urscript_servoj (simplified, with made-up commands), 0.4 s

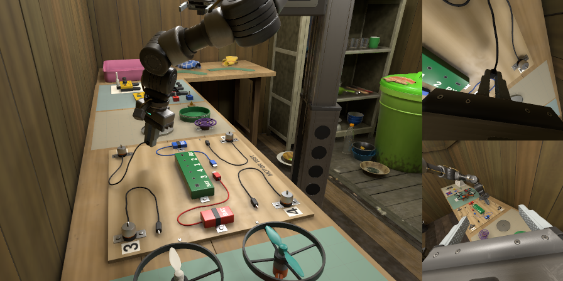R joints 21 47 -5 133 -60 11 -113, 424 -163 441, 24 94 -25, 97 -24 7, 110. L joints 37 58 -59 86 -52 -18 -21, 491 433 84, 25 -16 -95, 82 -48 30, 12. Torso joints 929. Base. Camera 251 1223 449, 6 -91 -41, -100 -7 0
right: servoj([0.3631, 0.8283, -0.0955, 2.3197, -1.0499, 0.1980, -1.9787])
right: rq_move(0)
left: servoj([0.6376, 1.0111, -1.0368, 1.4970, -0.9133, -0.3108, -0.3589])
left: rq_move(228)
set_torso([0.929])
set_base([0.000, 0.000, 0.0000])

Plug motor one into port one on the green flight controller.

left: servoj([0.4564, 1.1832, -1.1010, 1.7522, -0.4860, -0.5482, -0.7563])
left: rq_move(255)
set_base([0.000, 0.000, -0.0003])
